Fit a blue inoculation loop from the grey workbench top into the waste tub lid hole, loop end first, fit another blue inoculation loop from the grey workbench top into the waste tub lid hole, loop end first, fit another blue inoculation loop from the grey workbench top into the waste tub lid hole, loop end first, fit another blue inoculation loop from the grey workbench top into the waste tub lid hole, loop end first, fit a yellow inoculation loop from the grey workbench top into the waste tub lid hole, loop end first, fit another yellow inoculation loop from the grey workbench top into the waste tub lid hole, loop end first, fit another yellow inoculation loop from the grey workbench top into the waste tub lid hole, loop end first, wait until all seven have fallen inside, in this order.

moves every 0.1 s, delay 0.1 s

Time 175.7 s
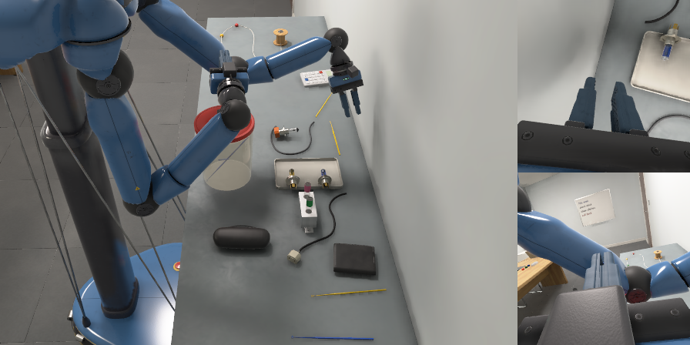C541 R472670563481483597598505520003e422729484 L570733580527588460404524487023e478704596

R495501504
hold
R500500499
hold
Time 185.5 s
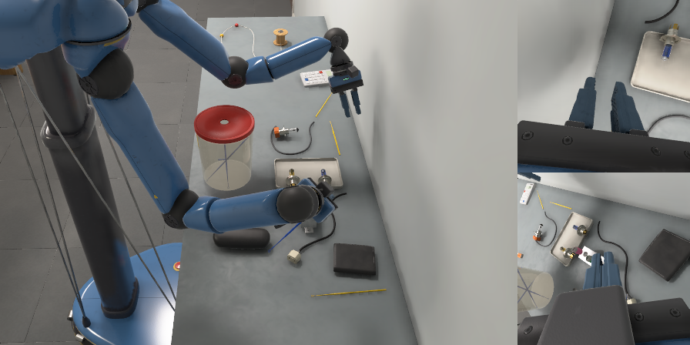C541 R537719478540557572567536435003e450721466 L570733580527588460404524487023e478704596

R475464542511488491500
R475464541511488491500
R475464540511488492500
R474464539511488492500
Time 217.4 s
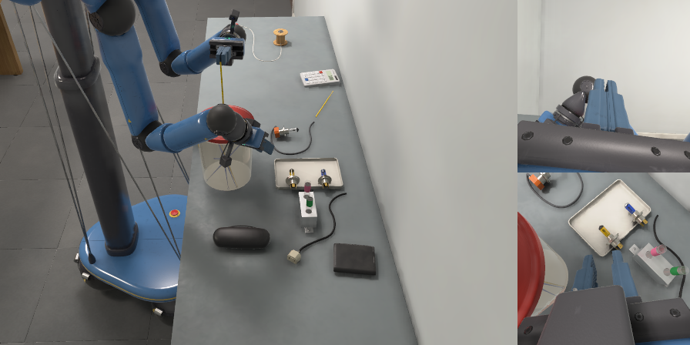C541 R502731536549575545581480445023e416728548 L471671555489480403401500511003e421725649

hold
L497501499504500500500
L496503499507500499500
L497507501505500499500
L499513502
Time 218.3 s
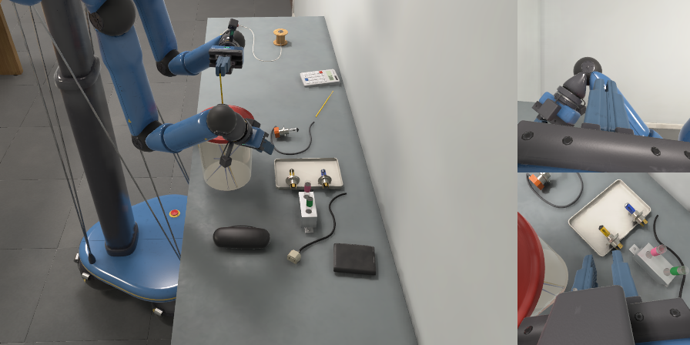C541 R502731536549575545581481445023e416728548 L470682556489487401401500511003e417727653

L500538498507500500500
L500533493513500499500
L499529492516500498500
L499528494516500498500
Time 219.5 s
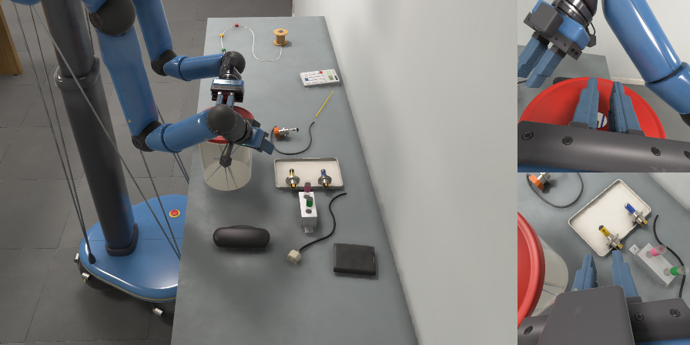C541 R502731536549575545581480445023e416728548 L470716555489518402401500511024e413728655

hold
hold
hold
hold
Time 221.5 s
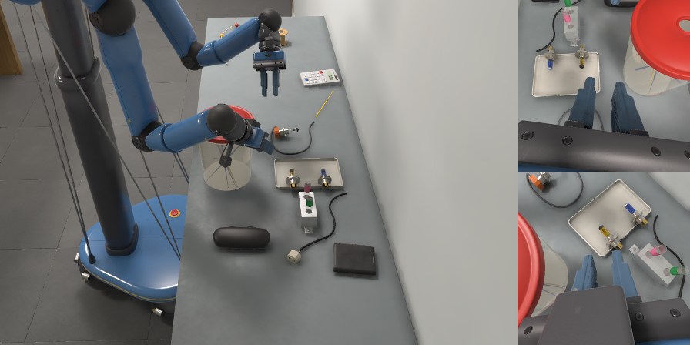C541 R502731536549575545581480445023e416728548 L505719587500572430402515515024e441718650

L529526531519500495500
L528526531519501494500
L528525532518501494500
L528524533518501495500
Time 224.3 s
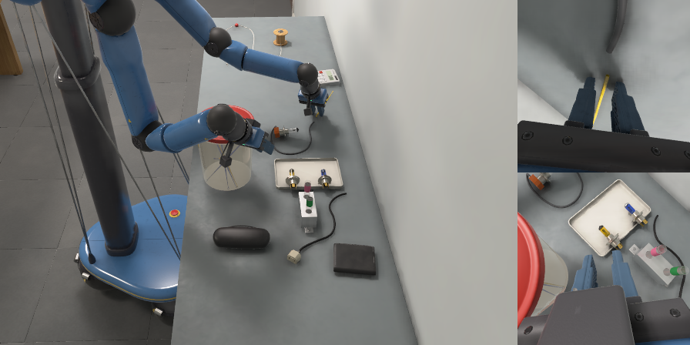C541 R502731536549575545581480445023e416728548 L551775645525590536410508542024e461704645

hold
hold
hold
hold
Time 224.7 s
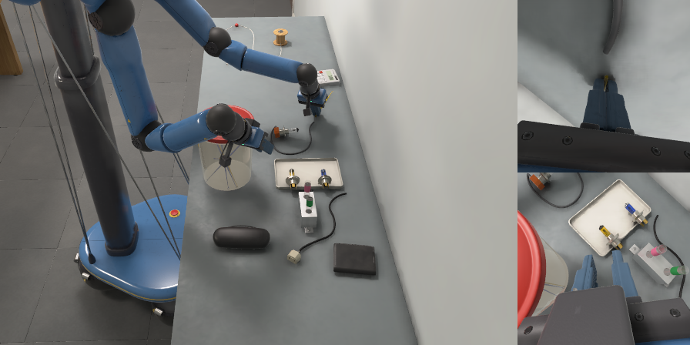C541 R502731536549575545581480445023e416728548 L550775644525590536410508542003e461704645

hold
hold
hold
hold
L498487494497500500500
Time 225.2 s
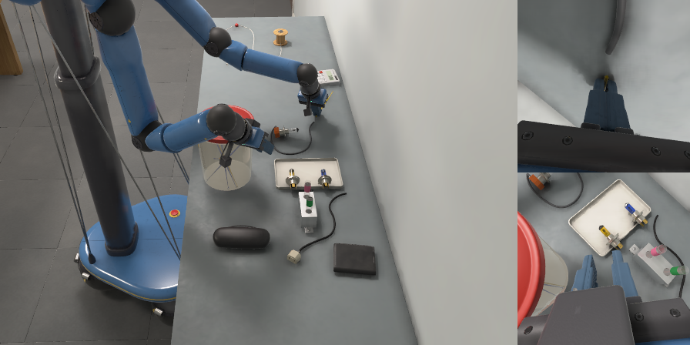C541 R502731536549575545581480445023e416728548 L551775644525590536410509542003e461704645

L497472487493499499500
L495459482490498498500
L492453479489498499500
L489451477487499499500
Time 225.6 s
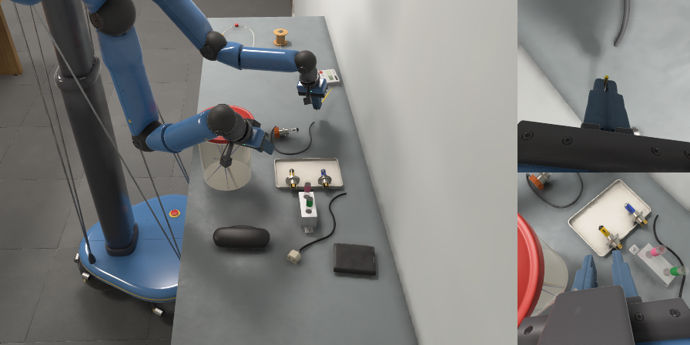C541 R502731536549575545581481445023e416728548 L549762638527593526409515539003e457708646

L486452474485499499500
L483455470484499500500
L481458467483500500500
L479460464482501500500
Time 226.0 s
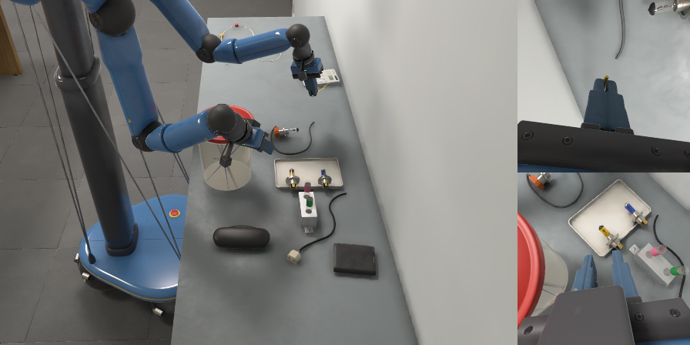C541 R502731536549575545581481445023e416728548 L543741626528596505409525534003e454710646

L477462462482501501500
L475464461482501502500
L475464460481502502500
L475464460481502502500
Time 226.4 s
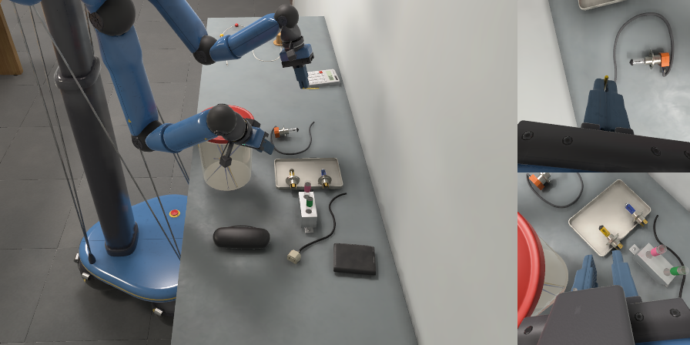C541 R502731536549575545581481445023e416728548 L534727612528594482410532528003e452711645

L475462461481502503500
L474461463482502503500
L473460464482502504500
L472460465483502505500
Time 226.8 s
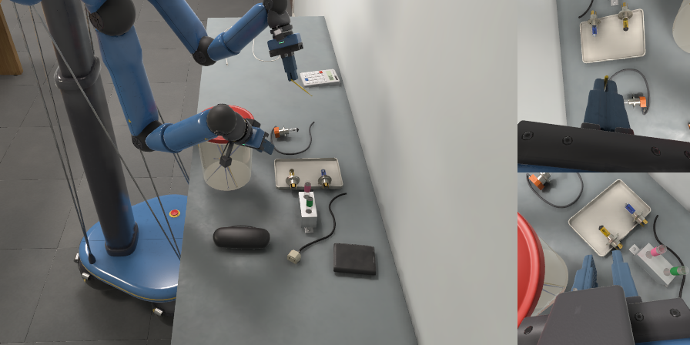C541 R502731536549575545581481445023e416728548 L522709594524585454409536520003e452711643

L472459467483502505500
L471459469484502505500
L469459470485502506500
L466460471486503508500
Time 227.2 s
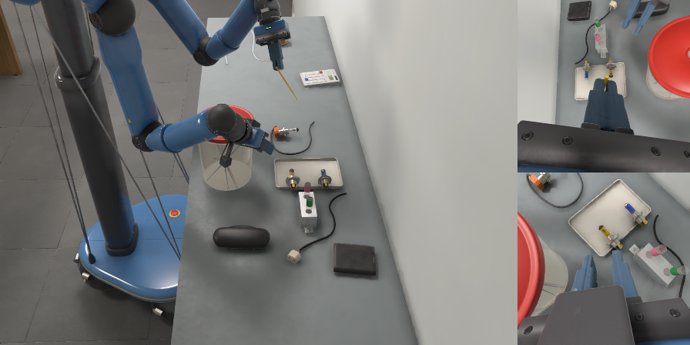C541 R502731536549575545581481445023e416728548 L509691580517573434407534514003e452710640

L463463472486503509500
L459468472488504510500
L456473472489504512500
L453484473491504514500
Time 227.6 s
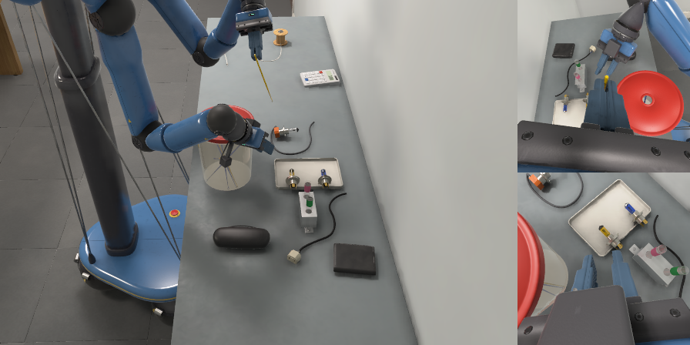C541 R502731536549575545581481445023e416728548 L492676567504561421404523513003e453708635

L451496475493505515500
L456505479496504514500
L465511485499503512500
L481509493500502507500
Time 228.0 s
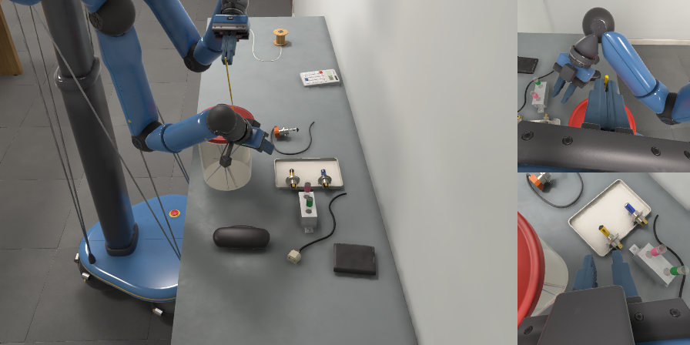C541 R502731536549575545581481445023e416728548 L473675557488553416401504517003e446711632

L494503498
L500500500
hold
hold
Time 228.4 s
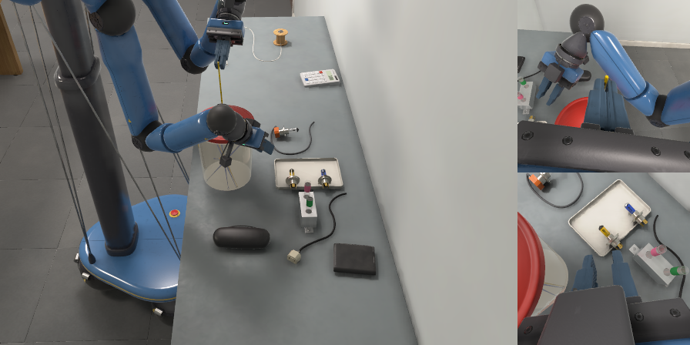C541 R502731536549575545581480445023e416728548 L470677556485553416402500518003e443712632

hold
L500508501
L500519503
L501535504
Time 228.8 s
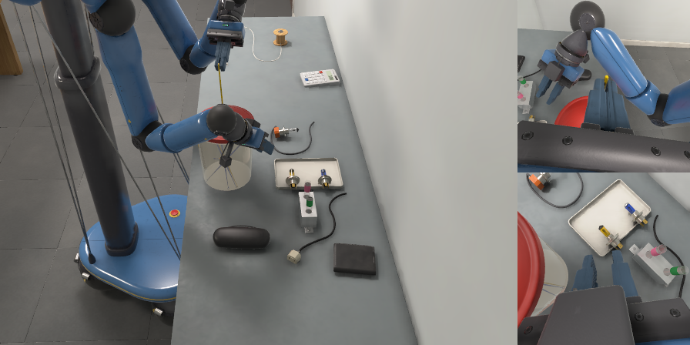C541 R502731536549575545581480445023e416728548 L470678556485553417402500518003e443713632

L501547505
L501553505502500499500
L500554503505500499500
L500553501509500498500
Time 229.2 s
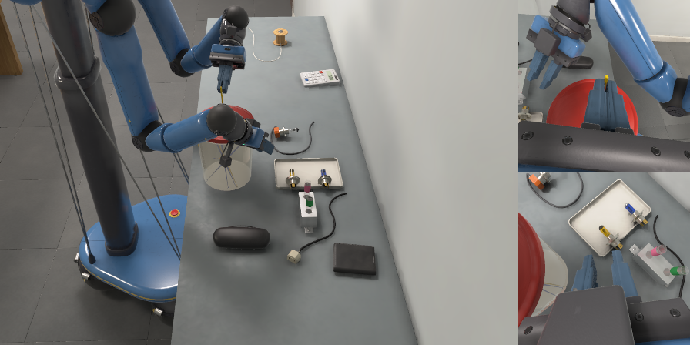C541 R502731536549575545581480445023e416728548 L470700558485555418402500518003e432720640

L500550500512500497500
L500538500509500498500
L500524501503500500521
L500511502
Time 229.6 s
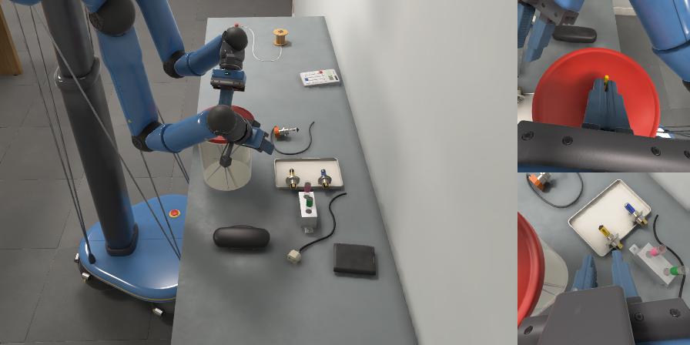C541 R502731536549575545581481445023e416728548 L470718558486565425402500519003e426723643

hold
hold
hold
hold
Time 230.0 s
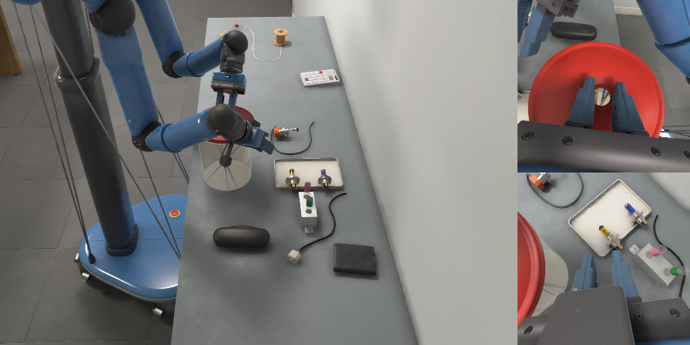C541 R502731536549575545581480445023e416728548 L470721558486565425402500519024e425724645

hold
hold
hold
hold
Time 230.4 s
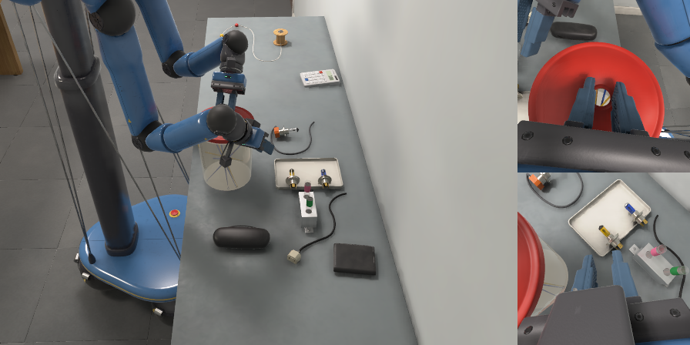C541 R502731536549575545581480445023e416728548 L470721558486565425402500518024e425724645

R505497490500500500540 L500481500500500500540
R510494479500500500540 L500461500500500500540
R514492473500500500540 L500452499501500500540
R515492471500500500540 L500450499501500500540
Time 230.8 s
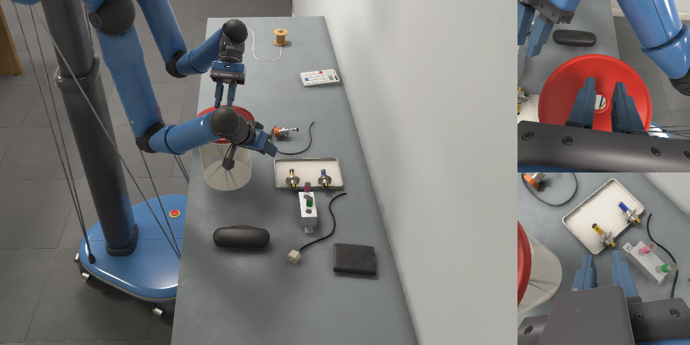C541 R505730531549575545581480445023e420727545 L470710559486565425402500518024e428722642

R514492471500500500540 L500448500500500500540
R512492474500500500540 L500452500500500500540
R508495485500500500540 L499471500500500500540
R502498495499500500531 L499491500500500500532
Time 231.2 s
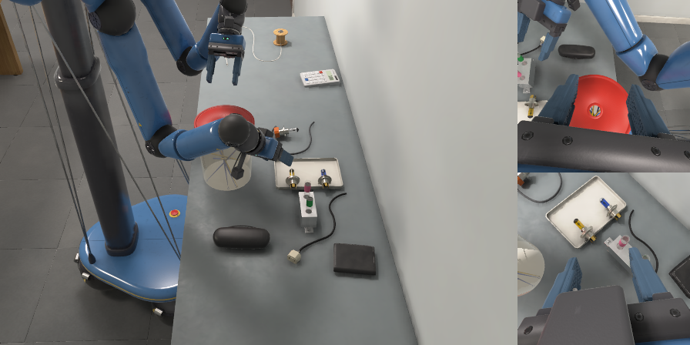C541 R511727520549575545581481445063e429724536 L471690558486565425402500518062e439715633

hold
hold
R500500501
L500500500
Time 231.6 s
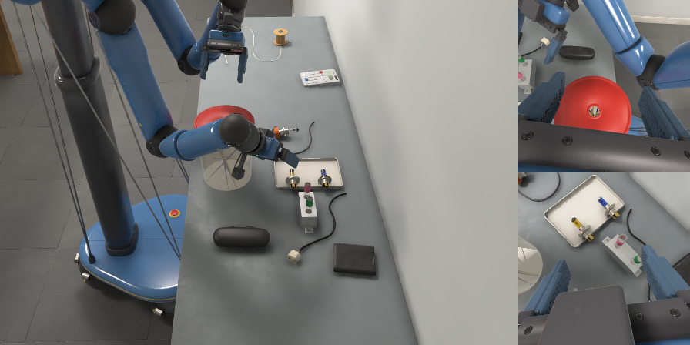C541 R511726518549575545581480445094e429723535 L470688558486565425402500518094e441714632

hold
hold
hold
hold
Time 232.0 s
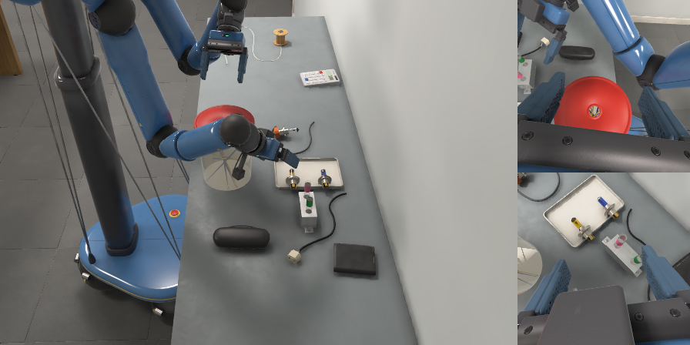C541 R511727518549575545581480445094e429723536 L470688558486565426402500518094e441714632

hold
hold
hold
hold
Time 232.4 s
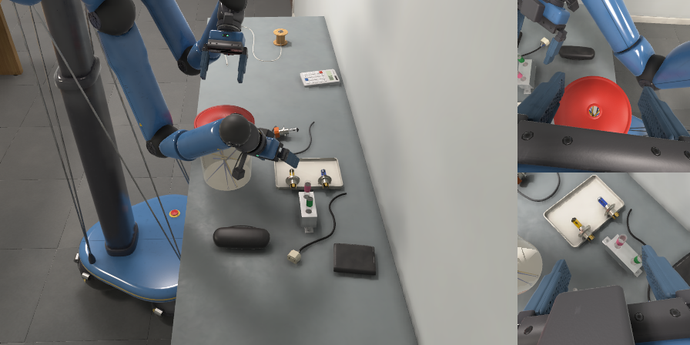C541 R511726518549575545581480445094e429723536 L470688558486565425402500518094e441714632

hold
hold
hold
hold
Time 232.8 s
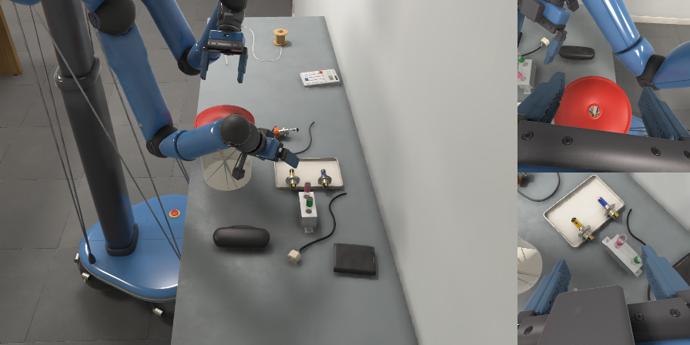C541 R511726518549575545581480445094e429723536 L470688558486565425402500518094e441714632

hold
hold
hold
hold
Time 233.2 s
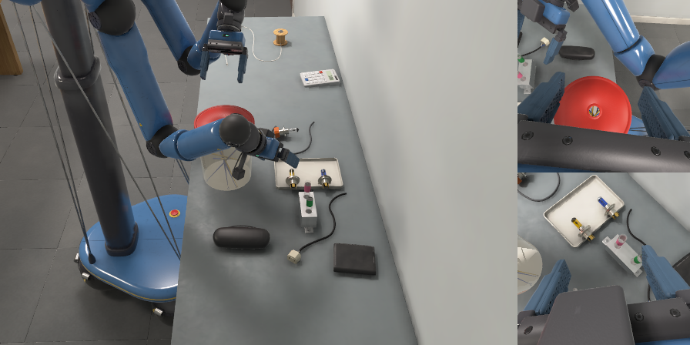C541 R511726518549575545581480445094e429723536 L470688558486565425402500518094e441714632

done
